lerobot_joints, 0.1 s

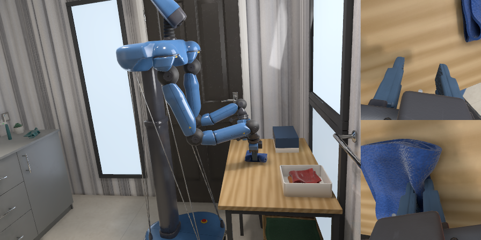R joints -23 11 89 17 -93 23, 474 20 32, 0 32 -95, 2 -95 -32, 12. L joints 11 -7 120 16 -107 -27, 406 222 82, 14 -24 -96, -38 -91 17, 45. Torso joints 708. Base. Camera 639 -1604 712, -34 91 -25, 94 32 -11
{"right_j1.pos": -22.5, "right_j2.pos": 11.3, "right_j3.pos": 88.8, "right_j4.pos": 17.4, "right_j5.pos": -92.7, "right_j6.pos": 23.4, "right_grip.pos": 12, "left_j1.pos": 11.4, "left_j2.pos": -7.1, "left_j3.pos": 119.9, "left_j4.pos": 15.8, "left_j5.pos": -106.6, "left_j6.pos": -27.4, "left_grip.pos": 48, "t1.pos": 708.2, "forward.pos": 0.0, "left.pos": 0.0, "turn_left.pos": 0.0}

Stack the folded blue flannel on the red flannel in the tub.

{"right_j1.pos": -20.1, "right_j2.pos": 10.9, "right_j3.pos": 91.6, "right_j4.pos": 22.4, "right_j5.pos": -93.7, "right_j6.pos": 23.3, "right_grip.pos": 8, "left_j1.pos": 11.3, "left_j2.pos": -7.1, "left_j3.pos": 119.9, "left_j4.pos": 15.8, "left_j5.pos": -106.6, "left_j6.pos": -27.3, "left_grip.pos": 48, "t1.pos": 708.2, "forward.pos": 0.0, "left.pos": 0.1, "turn_left.pos": 0.0}
